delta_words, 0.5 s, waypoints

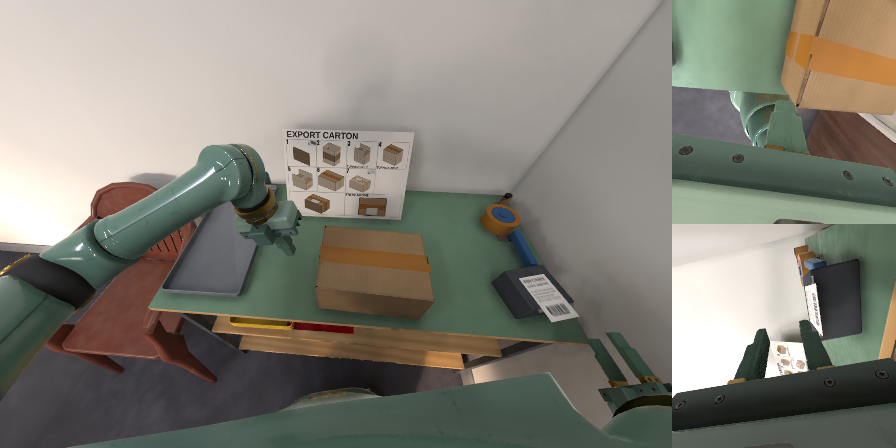R 551 505 109, 5 2 100, 2 100 -2, 36. L -101 407 271, 25 97 -2, 96 -26 -11, 0. Base. Head -7 50. Camera 631, 0 77 64, 100 0 0

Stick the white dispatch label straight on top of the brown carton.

R left 8 down 51 away 54 tipaway 2 ccw 1 L right 0 B500500500 E501500
